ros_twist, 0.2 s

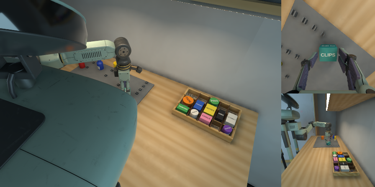R 591 41 64, 0 0 -100, -91 -41 1, 63. Base. Camera 27 -252 677, 66 24 -71, 35 -94 0

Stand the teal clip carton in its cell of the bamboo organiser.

twist: {linear: {x: 0.000, y: 0.001, z: -0.016}, angular: {x: 0.00, y: 0.00, z: 0.00}}
gripper: {position: 0.063}
cmd_vel: {linear: {x: 0.000, y: 0.000}, angular: {z: 0.00}}
